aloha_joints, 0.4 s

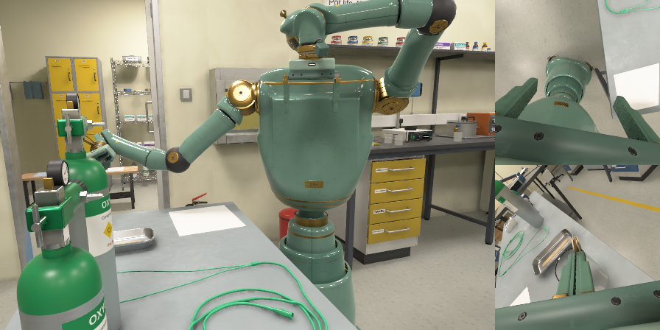R joints 27 40 92 69 114 -155 -171, 297 -709 947, 88 18 -43, 1 -92 -38, 0. L joints 135 10 -94 103 158 -102 122, 348 -23 1148, 0 0 -100, 0 -100 0, 110. Torso joints 303. Base. Camera 1227 -61 1159, -97 -14 -18, -14 99 -2
[2.363, 0.168, -1.649, 1.800, 2.750, -1.775, 2.126, 1.00, 0.478, 0.706, 1.605, 1.206, 1.995, -2.698, -2.978, 0.00, 0.303, 0.000, 0.000, 0.000]

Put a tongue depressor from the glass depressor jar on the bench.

[2.363, 0.168, -1.649, 1.800, 2.750, -1.776, 2.126, 1.00, 0.404, 0.931, 1.530, 1.084, 2.126, -2.655, -2.859, 0.00, 0.303, 0.000, 0.000, 0.000]
